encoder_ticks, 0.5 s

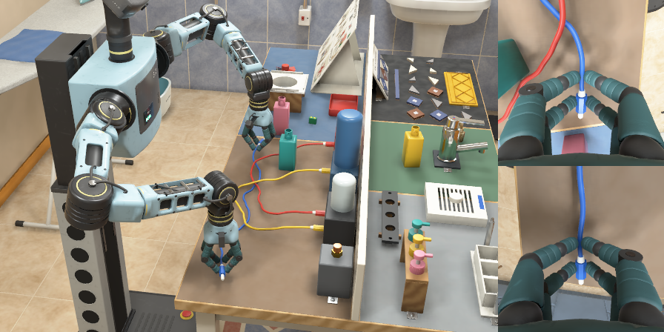R joints 56 80 -72 122 77 -80 29, 367 -326 43, 0 0 -100, 97 23 0, 2, tips 18 -11 129, 19 8 129, -19 12 130, -19 -12 129. L joints 97 71 -117 125 80 -72 41, 367 268 43, 1 1 -100, -97 23 0, 2, tips 19 10 129, 19 -8 129, -19 -11 129, -19 13 130. Torso joints 709. Base. Camera 650 -1605 1136, -14 84 -53, 99 16 0
2680,2963,1228,3441,2919,1139,2377,2,18,-11,129,19,8,129,-19,12,130,-19,-12,129,3155,2861,713,3468,2957,1226,2516,2,19,10,129,19,-8,129,-19,-11,129,-19,13,130,709,0,0,2048

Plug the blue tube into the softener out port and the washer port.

2680,3018,1240,3512,2936,1135,2113,0,18,24,102,19,-37,81,-19,-36,81,-19,36,81,3157,2796,737,3543,2958,1205,2368,0,18,-24,102,19,37,81,-19,36,81,-19,-36,81,709,0,0,2048
